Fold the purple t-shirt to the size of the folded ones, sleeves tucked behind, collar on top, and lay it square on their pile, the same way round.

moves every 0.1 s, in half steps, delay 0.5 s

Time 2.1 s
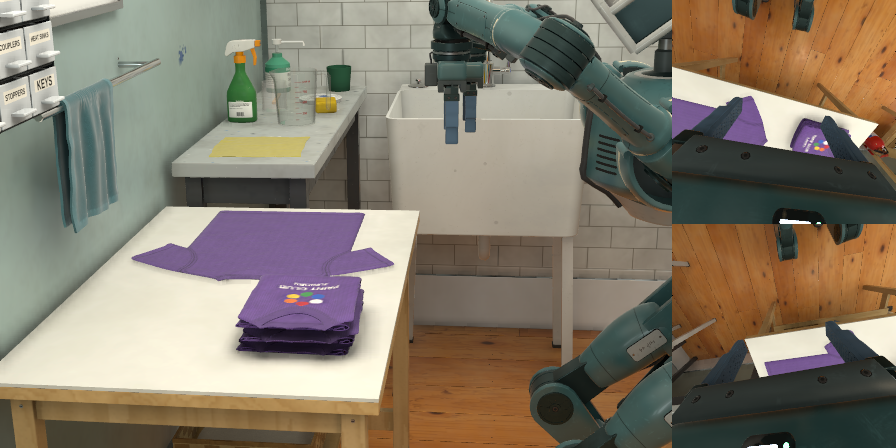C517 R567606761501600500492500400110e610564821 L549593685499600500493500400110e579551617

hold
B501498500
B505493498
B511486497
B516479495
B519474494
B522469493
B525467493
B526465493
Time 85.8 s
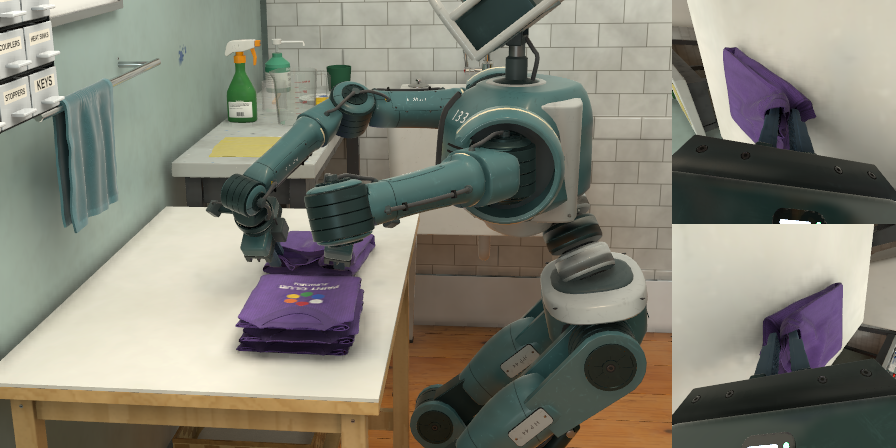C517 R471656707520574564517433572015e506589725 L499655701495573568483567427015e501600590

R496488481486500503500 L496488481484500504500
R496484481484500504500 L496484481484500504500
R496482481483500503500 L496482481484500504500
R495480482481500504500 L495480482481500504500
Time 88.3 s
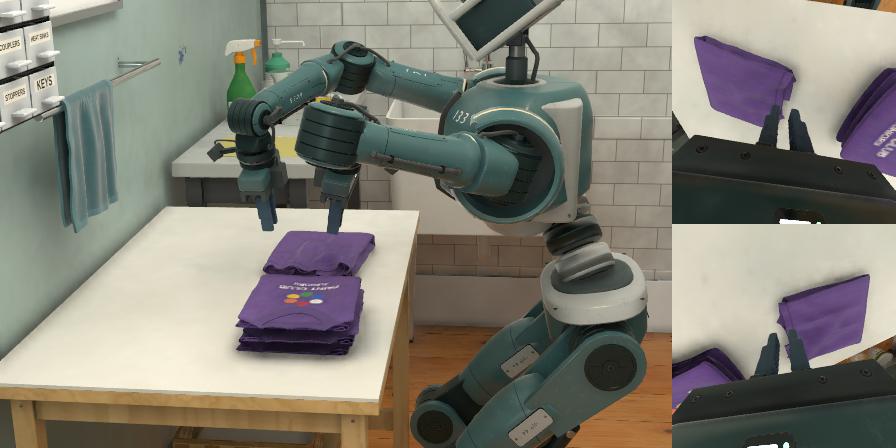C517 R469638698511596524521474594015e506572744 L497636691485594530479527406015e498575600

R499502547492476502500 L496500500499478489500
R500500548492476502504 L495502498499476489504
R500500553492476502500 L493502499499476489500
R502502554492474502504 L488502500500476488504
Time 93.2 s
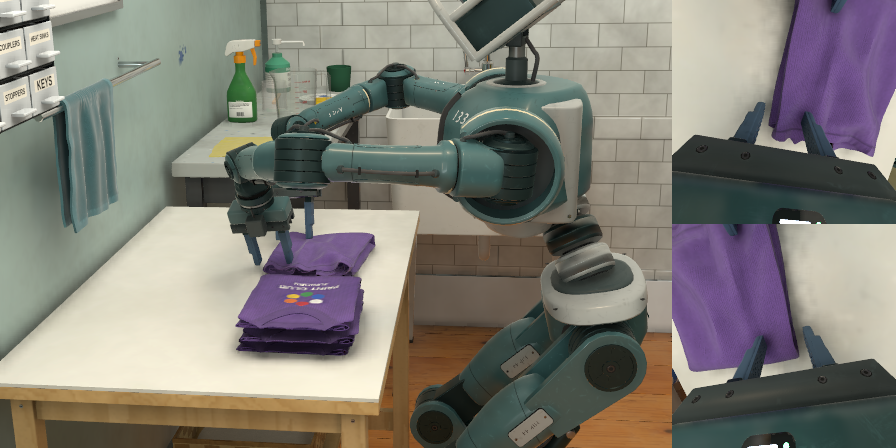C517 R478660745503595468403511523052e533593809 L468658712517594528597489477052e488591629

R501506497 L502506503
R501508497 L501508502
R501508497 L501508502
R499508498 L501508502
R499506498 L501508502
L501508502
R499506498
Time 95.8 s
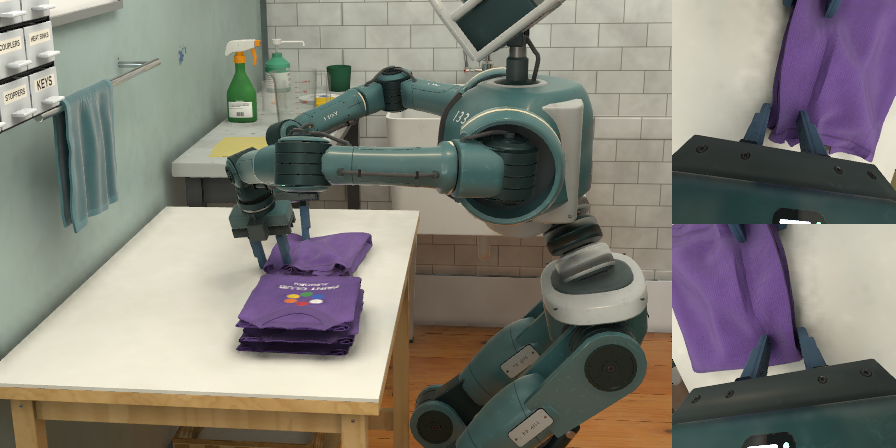C517 R478661744508594466404517522038e531594808 L469660713518594529597488478037e487592630

R500510500500500496500 L500510500498500497500
R500508500500500496496 L500508500498500497496
R500510500499500494500 L500508500498500497500
R500508500499500494495 L498510501500500496496
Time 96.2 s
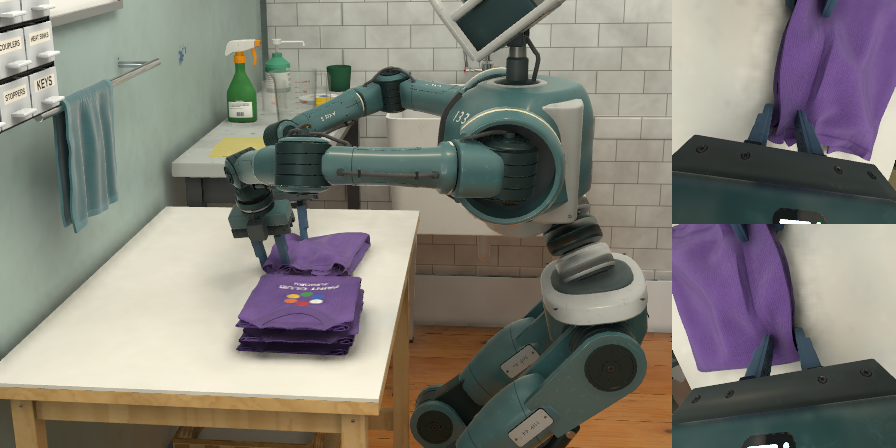C517 R478661744511593466404519522031e531594807 L469660713519594528597487478031e487592630

R500508500499500494500 L498510501500500496500
R500508500499500494496 L497508499498500497496
R500510500498500492500 L497508499497500495500
R498510501498500492495 L498510501499500494495
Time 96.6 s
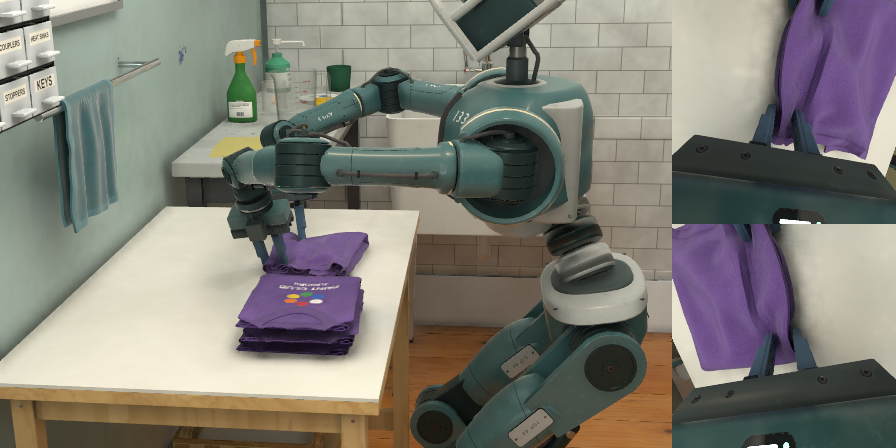C517 R478661744514593465405522522024e530595807 L469660713522594527596484478024e487593631

R499510503499500494500 L500508500499502494500
R501510502500500496495 L500508500498500492495
L500510500
R500510500502500499495 L499510498498500497495
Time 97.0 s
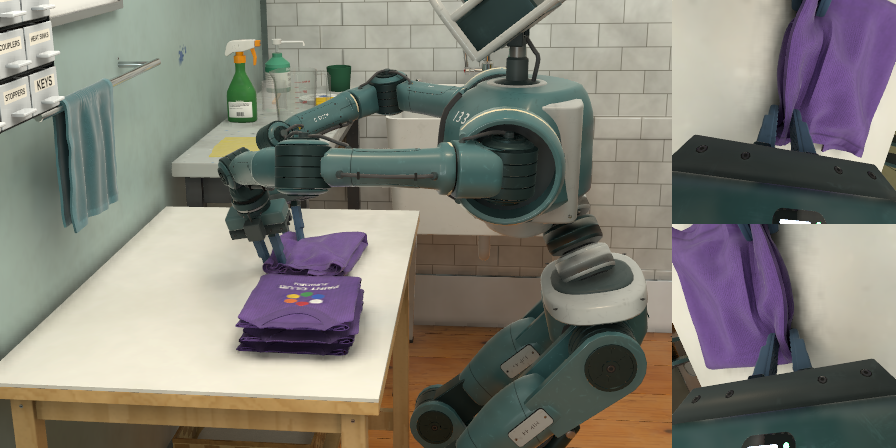C517 R478661744518592464406527521017e528595806 L469660713525593527596481478018e487594632

R498510501501500502495 L500510500499502498495
R499510503 L500510500
R501510502500500500500 L500510500499500498500
hold
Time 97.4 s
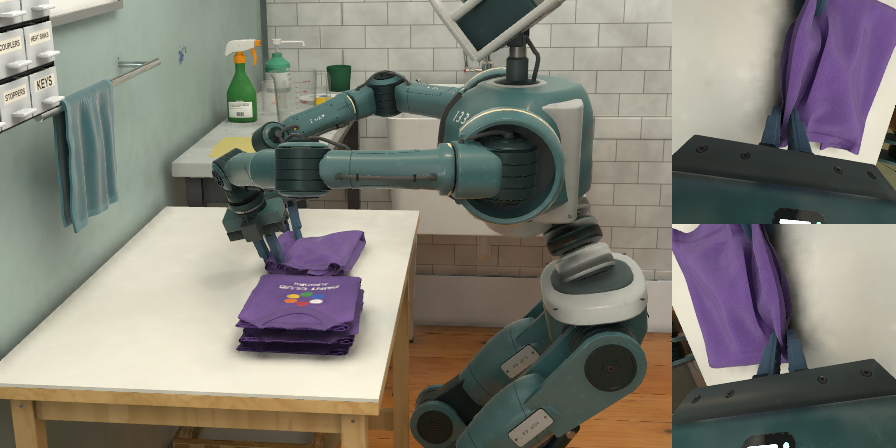C517 R478661744522590463407531521011e527596805 L469660713530592526594475479011e487595634

hold
hold
hold
R499504503501500502500 L500504500499500503500
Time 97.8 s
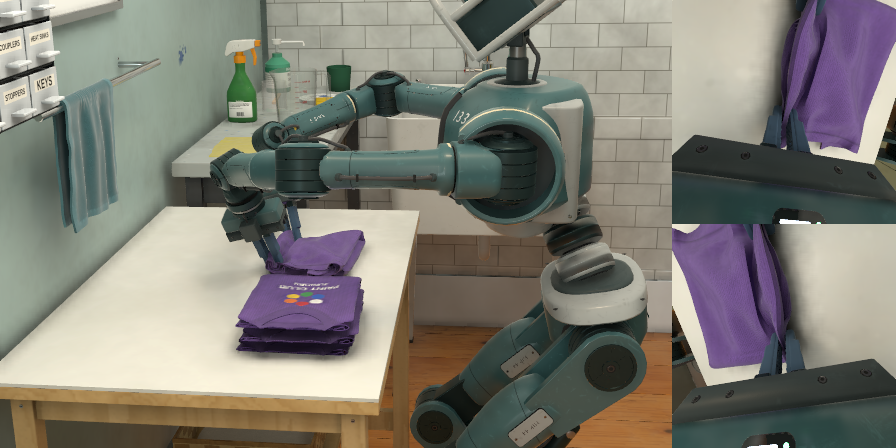C517 R478661744522590463407531521007e527596805 L469660713531592525594474478008e487596635

R501496502502500503500 L502496499
R501490502503500505500 L502488499499500503500
R502482499503500505500 L502480499500500504500
R502476499502502508500 L503474498501500506500
R504472500502500508500 L503468498
R507468501501500506500 L506468499500500504500
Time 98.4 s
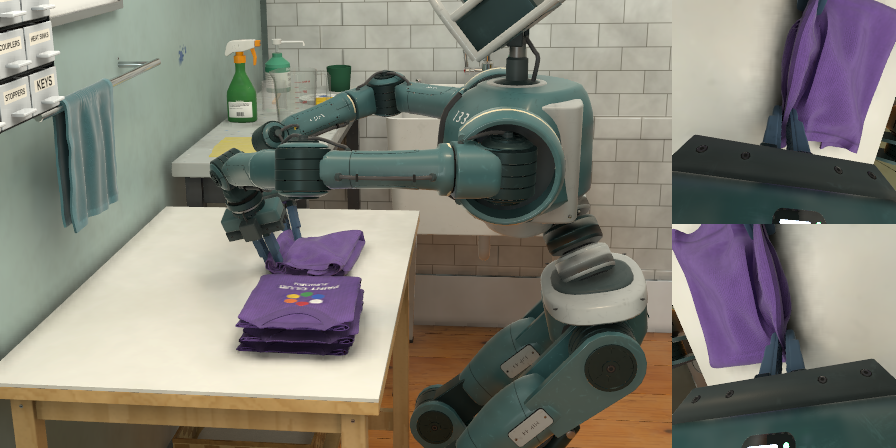C517 R478661745522590463407531521007e527596805 L469660713531592525594474478008e487595635

R506466499501500506500 L506468499501500506500
R508468498502500508500 L508466498501502506500
R509468500502500508500 L510466497500500504500
R511470499501500506500 L510468497500500504500
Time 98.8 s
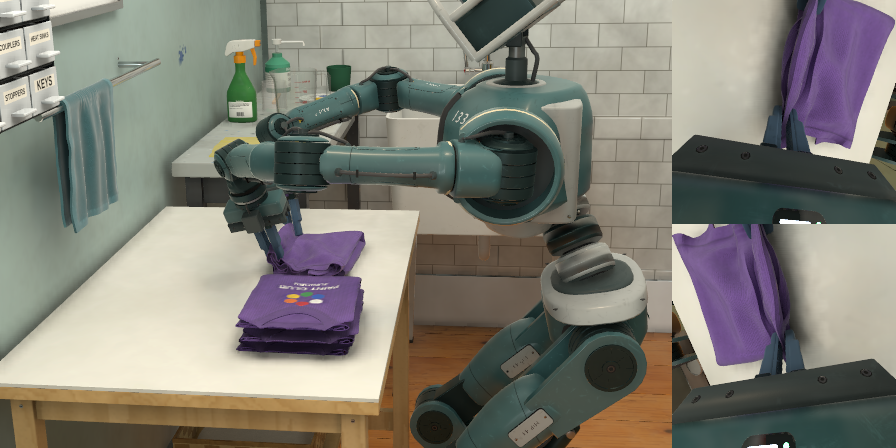C517 R478657744517592465406526522007e529594806 L470655712528593525595478478008e487592633

R511470499501500506500 L510470497502500503500
R511472499501500506500 L510472497502500503500
R511476499501500506500 L510476497502500503500
R511480499 L510480497
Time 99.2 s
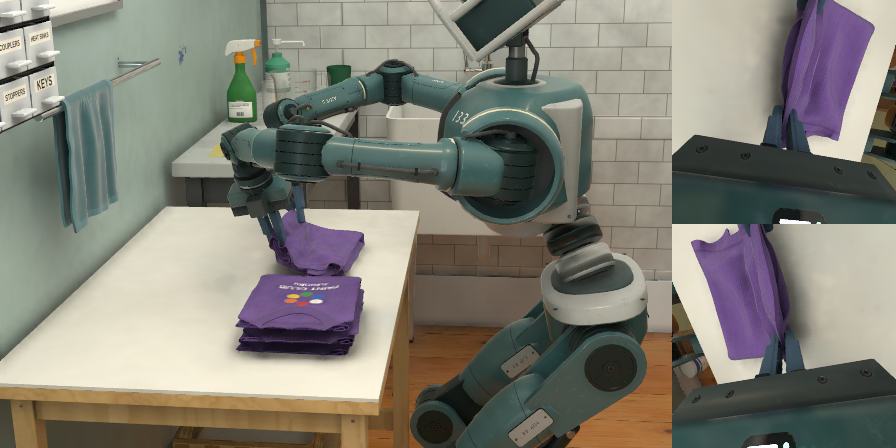C517 R480650744512593466405521522007e532591808 L471648712524594526596482478008e488588630

R508484498501500502500 L508484498499500503500
R503490498501500502500 L503490498
hold
hold
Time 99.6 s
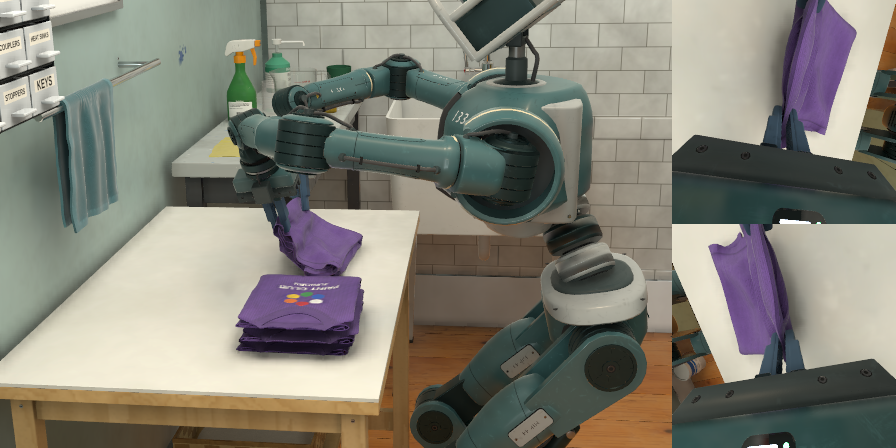C517 R482643744508594467404516523007e535588810 L473642712521594527596485478008e489584628

hold
hold
hold
R503492501e503490501 L503492501503500501500
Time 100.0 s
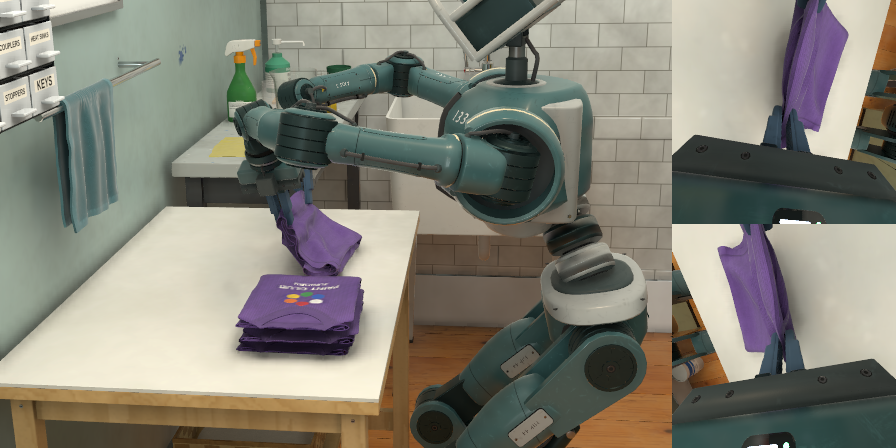C517 R483640743506594468404514523006e536587811 L475639711519594527597486478008e489581626

R504484500498498501500 L504484500
R508476498499498503500 L506476499502502503500
R508472498502500503500 L506472499
R506468499502502503500 L506466499500500504500
R506464499500500504500 L506462499
R507460501500500504500 L506460499500500504500
R506458499500500504500 L505458497502500503500e509472495
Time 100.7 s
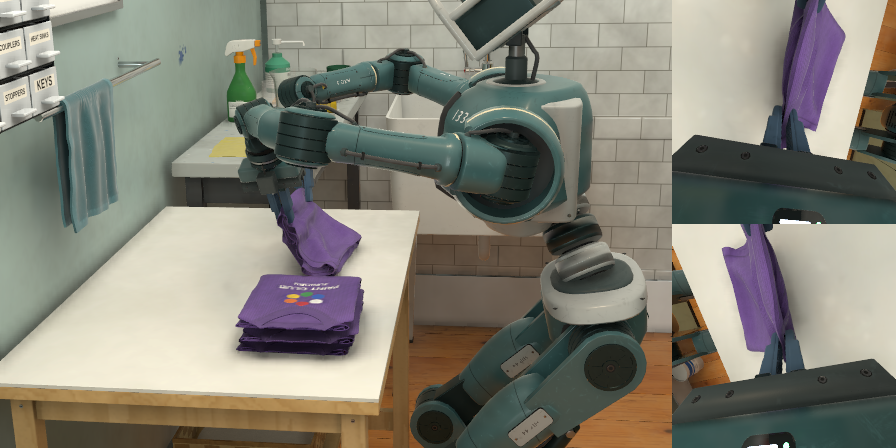C517 R484639743506594467403514522006e537585811 L475637711519594528597487478008e489580625

R503456498502500503500 L503458498502500503500
R502454499502500503500 L502456499500500504500
R500454500500500504500 L500454500501500506500
R500454500500500504500 L498454501
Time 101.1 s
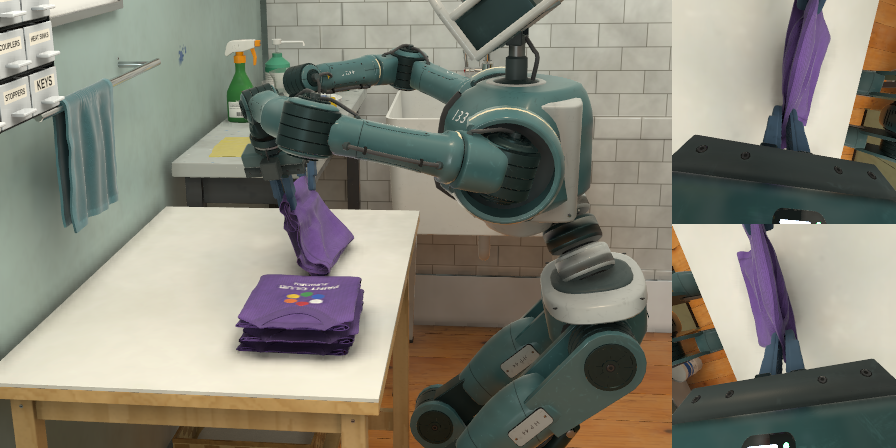C517 R485632743503595468403511522006e539583812 L476630711517595528597489478008e490577624

R498456501500500504500e504476495 L496454500500500504500
R497456502503500505500 L494456501500500504500
R497458502 L495456503502500503500
R494460501500500504500 L494460501502500503500
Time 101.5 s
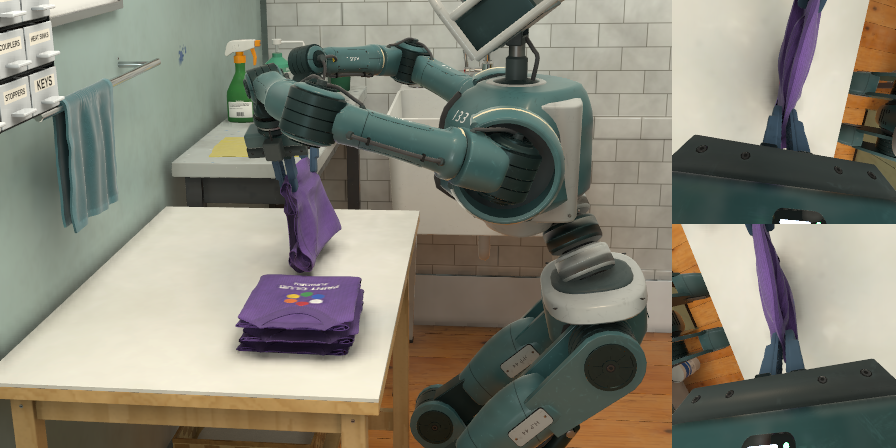C517 R486623743500595468403508522006e540580812 L477621711514595529597493477008e492571623

R492464502500500504500 L492464502500500504500
R492466502 L492466502500500504500
R494472501501500502500 L494474501
R496478500501500502500 L494478501501500502500
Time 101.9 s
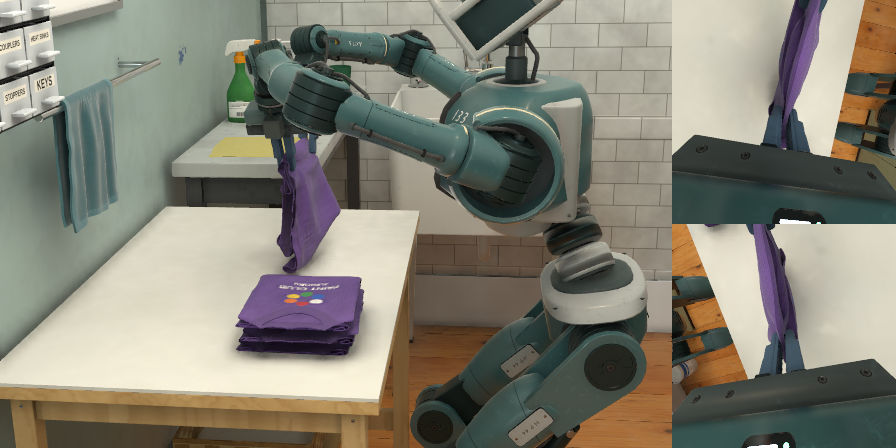C517 R486613743497595469403504522006e541575811 L477611711510595529597496478008e494567624

R497488499501500502500
R498496501 L500494500
hold
hold
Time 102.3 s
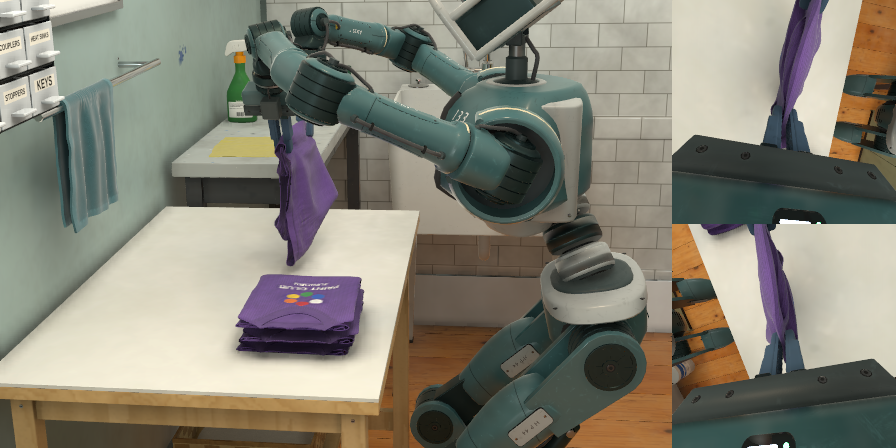C517 R484605743494595469403501523006e540572810 L475603711508595530597499477008e495563625

hold
hold
hold
hold
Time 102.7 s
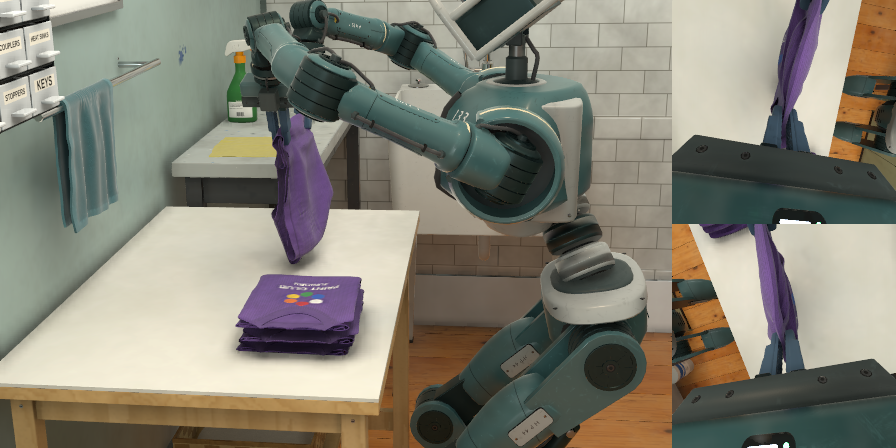C517 R484602743493595470403500522006e540571809 L475600711507595530597500477008e496562625

hold
hold
hold
hold
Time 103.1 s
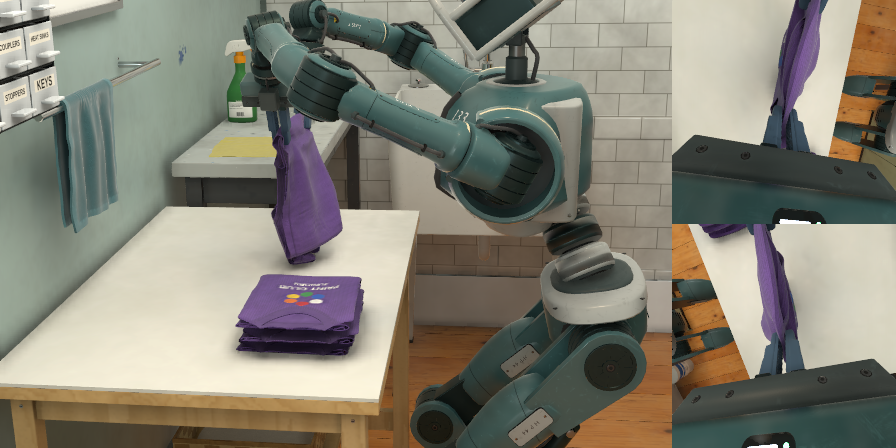C517 R483602743493595470403500522006e540571809 L475600711507595530597500477008e496562625

hold
hold
hold
hold
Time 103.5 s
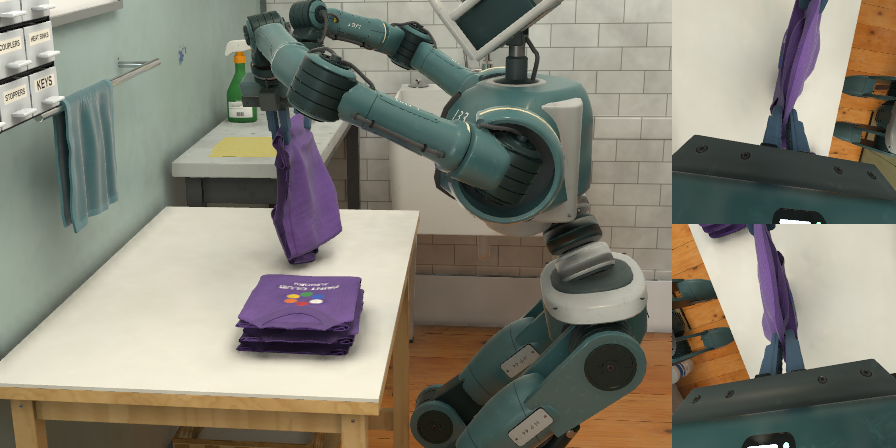C517 R483602743493595470403500522006e540571809 L475600711507595530597500477008e496562625

hold
R500488500 L500490500
R502476499 L500478500499500503500
R502466499 L500466500
R500462500 L500460500
R498456501 L498454501
R498450501 L498452501
R500446500 L498448501
R500448500e500472484 L497446499e516474516
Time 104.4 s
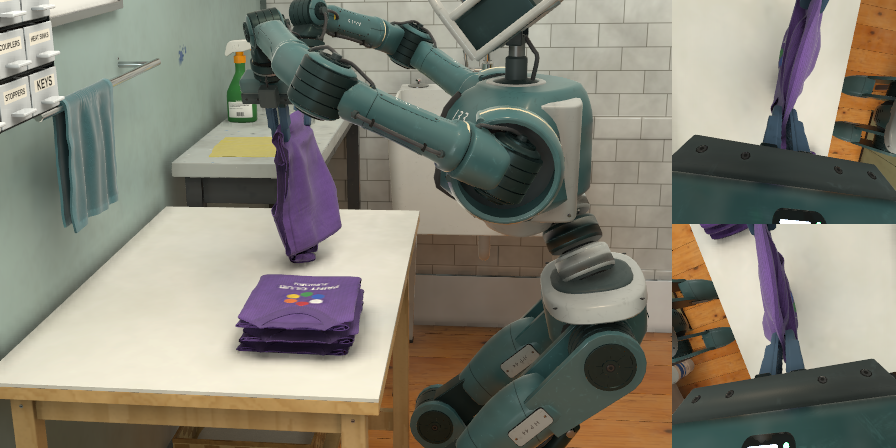C517 R484600743493595470403500522006e540570809 L475598711507595530597500477008e496561626

R500446500 L497446499
R497446499 L498444501
R497448499 L498448501
R498452501 L498452501
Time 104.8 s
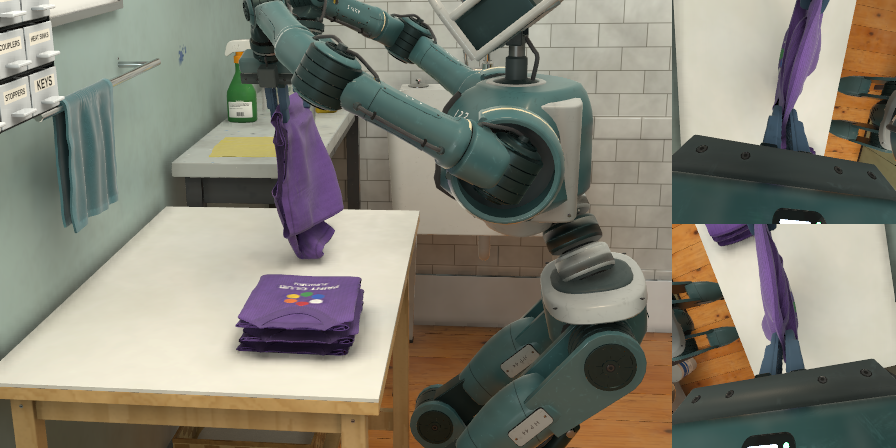C517 R483590744493595470403500522006e539567806 L474589711506595530597501477008e498558628

R498456501 L498454501
R498460501 L496460500
R497466499 L496468500
R498474501 L498474501
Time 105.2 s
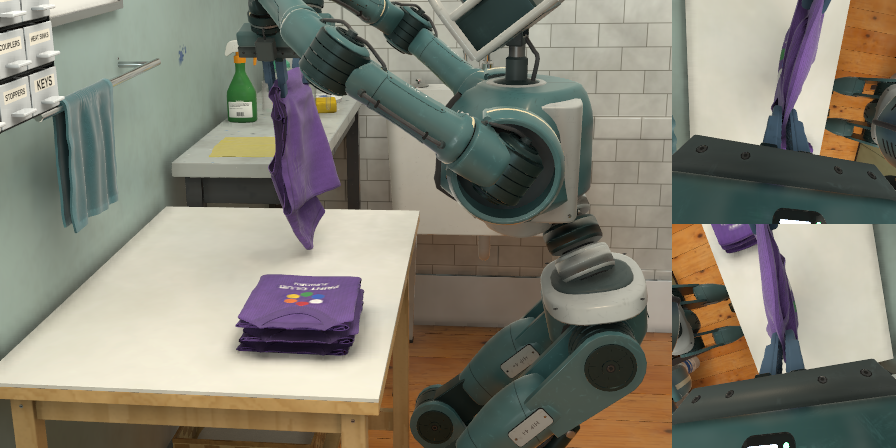C517 R483579743493595470403500522006e538561802 L474577711507595530597500477008e501553632

R498486501 L500484500
hold
hold
hold
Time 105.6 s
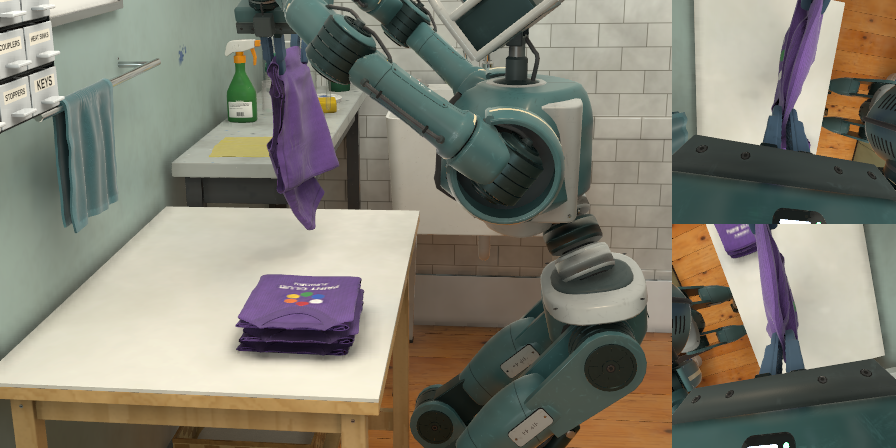C517 R483569744493595470403500522006e537557798 L474568711507595530597500477008e503550637

hold
hold
hold
hold
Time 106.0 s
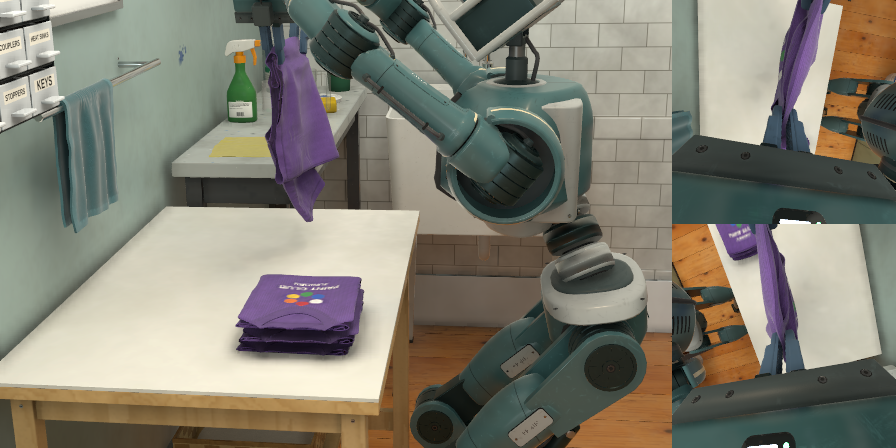C517 R482565744493595470403500522006e536555797 L473564711507595530597500477008e504548639

hold
L500500500 B499501500
B498504500
B495509501
B493514502
B490519503
B488523503
B486527503
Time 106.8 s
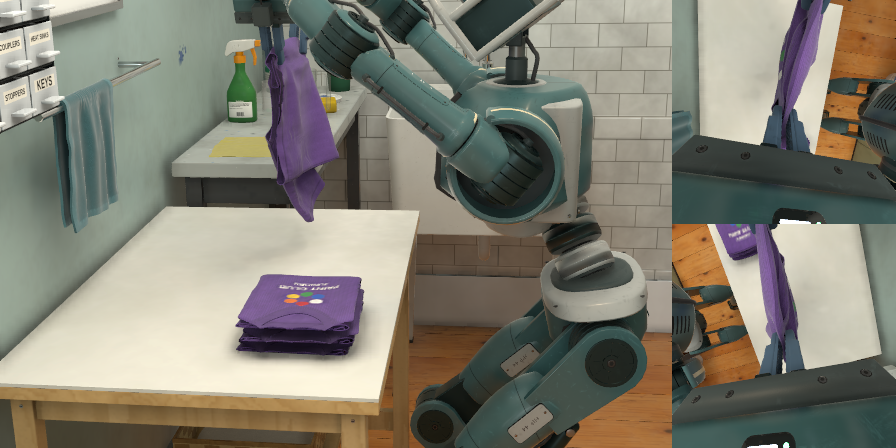C517 R482566744493595470403500522006e536555797 L473564711507595530597500477008e504548639

B484530503
B483533504
B482535505
B481537505
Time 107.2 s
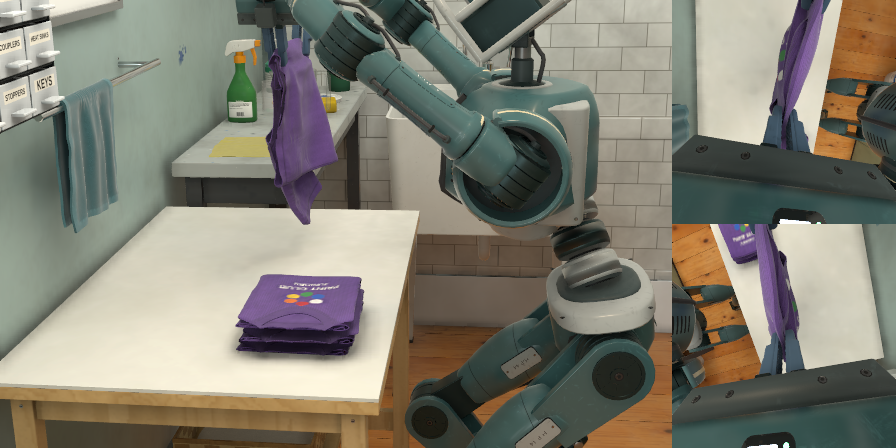C517 R484566737493595470402500522006e538555791 L475564705506595530598500478008e507548633

B480538505
B480538504
B480537504
B481536504
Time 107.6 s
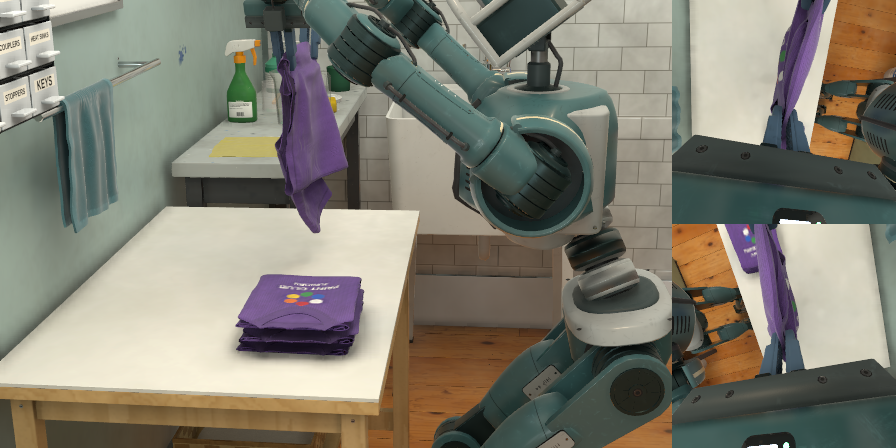C517 R489566723494595470402500521006e542555777 L480564691506595530598500479008e512548619

B482535505
B483533504
R500500500 B484530504
B486527503
